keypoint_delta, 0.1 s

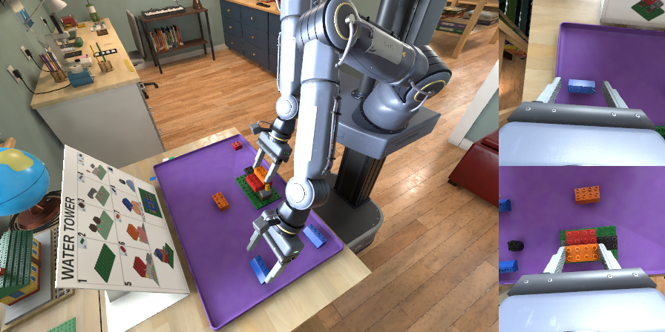R 6 534 537, -39 89 -22, -48 0 88, 62. L -11 563 257, -46 85 -25, -47 0 88, 79. Base. Camera 625, -5 69 73, 100 7 0

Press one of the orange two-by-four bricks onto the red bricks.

R498510500497502510508502491 L500500500 B500500500
